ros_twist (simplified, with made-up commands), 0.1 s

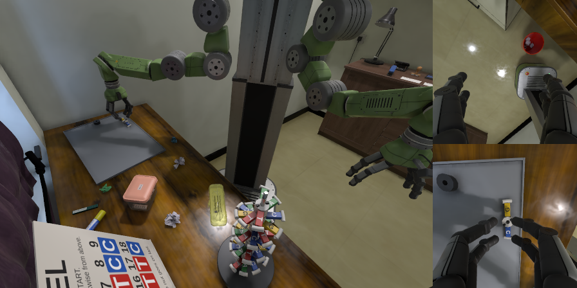R 134 -646 58, 0 1 -100, -86 51 0, 23, tips 19 -19 146, 18 19 146, -18 19 146, -18 -19 147. L 358 388 157, 0 0 -100, 0 -100 0, 126, tips 18 74 147, 18 -74 147, -18 -74 147, -18 74 147. Base. Camera 840 27 579, -76 -19 -63, -27 96 3

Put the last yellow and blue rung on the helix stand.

right_twist: {linear: {x: -0.005, y: -0.002, z: -0.020}, angular: {x: 0.00, y: 0.00, z: 0.00}}
right_gripper: {position: 0.023}
right_thumb: {thumb_x: 0.000, thumb_y: 0.000, thumb_z: 0.000}
right_index: {index_x: 0.000, index_y: 0.000, index_z: 0.000}
right_middle: {middle_x: 0.000, middle_y: 0.000, middle_z: 0.000}
right_ring: {ring_x: 0.000, ring_y: 0.000, ring_z: 0.000}
left_twist: {linear: {x: -0.003, y: -0.001, z: 0.002}, angular: {x: 0.00, y: 0.00, z: 0.00}}
left_gripper: {position: 0.126}
left_thumb: {thumb_x: 0.000, thumb_y: 0.000, thumb_z: 0.000}
left_index: {index_x: 0.000, index_y: 0.000, index_z: 0.000}
left_middle: {middle_x: 0.000, middle_y: 0.000, middle_z: 0.000}
left_ring: {ring_x: 0.000, ring_y: 0.000, ring_z: 0.000}
cmd_vel: {linear: {x: 0.000, y: 0.000}, angular: {z: 0.00}}
